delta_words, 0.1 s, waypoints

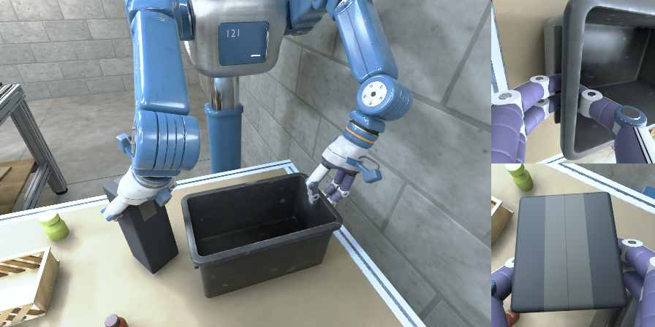R -199 357 363, -44 81 38, 64 -1 76, 64, tips 0 -44 145, 12 37 146, -12 37 146. L 155 390 409, -38 91 -13, -87 -41 -29, 1, tips 0 4 144, 12 -13 146, -12 -14 145. Camera 516, 1 59 81, 100 -1 0

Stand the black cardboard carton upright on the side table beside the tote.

R left 2 down 2 near 5 tipaway 0 close 15t500512499i500490500m500490499 L down 1 near 1 tipaway 0 close 1t500492496i500506498m500504499
